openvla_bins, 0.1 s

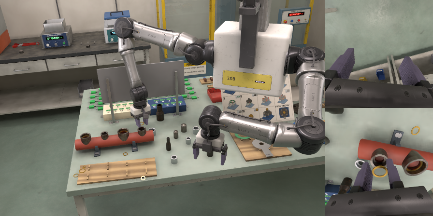R -108 78 1692, 6 87 50, -86 29 -41, 32. L 180 186 1214, 6 87 50, 91 16 -38, 94. Base. Camera 1045, -6 -87 -50

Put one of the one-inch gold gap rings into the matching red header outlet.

128 131 130 128 128 128 78 128 128 128 128 128 128 255 128 128 128
